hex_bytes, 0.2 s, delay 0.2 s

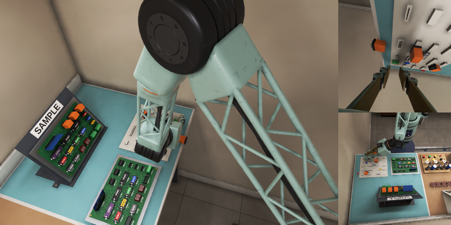R 22 847 666, 24 58 78, -96 0 29, 36. Camera 907, -1 77 64, 100 1 0

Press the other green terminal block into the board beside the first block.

81C7F981B801800800CBF
